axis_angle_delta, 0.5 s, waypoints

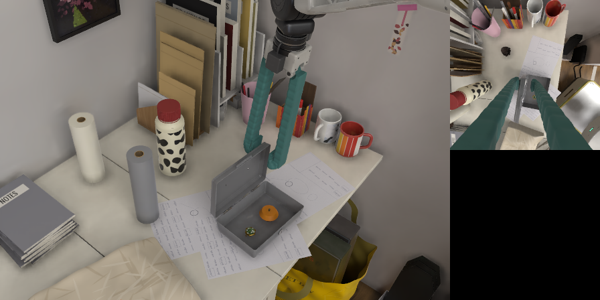R 849 115 168, 5 7 -100, -83 -56 -8, 46. Camera 57 437 946, 71 -20 -68, -25 -97 3

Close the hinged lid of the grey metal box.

position: -6.1 -4.1 -4.0; rotation: 0.77 -0.63 0.08 18.7; gripper: 4.6
